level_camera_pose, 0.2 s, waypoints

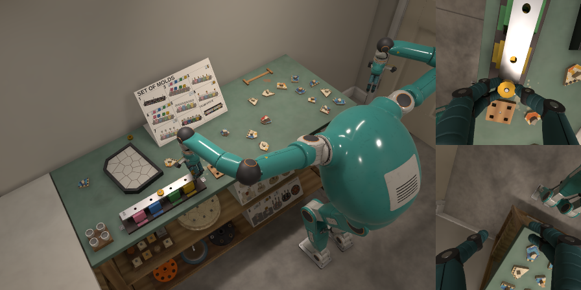R 701 1245 1408, 1 100 0, -44 0 -90, 67, tips 0 -43 145, 12 42 147, -12 42 147. L -198 1259 916, 0 100 -1, -69 1 72, 19, tips 0 17 145, 12 -19 146, -12 -18 146. Base. Camera 1354, -6 76 64, 100 7 0
R675811602501600500456500410067t500500500i500500500m500500500 L451815479500600499431501572019t500500500i500500500m500500500 B500500500

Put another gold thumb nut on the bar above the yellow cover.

R675811602501600500456500410068 L451815479500600499462501592004t500486494i500512496m500510497
